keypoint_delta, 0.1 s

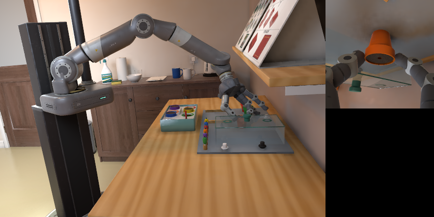R 312 358 1101, 18 82 -54, 93 3 36, 47, tips 0 -36 176, 30 112 167, 0 34 178, -30 113 166. Base. Camera 422, -2 26 97, 100 9 0

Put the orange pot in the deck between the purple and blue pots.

R494489504513501505485500495t500504499i500504497m500494499r500497503 B500500500
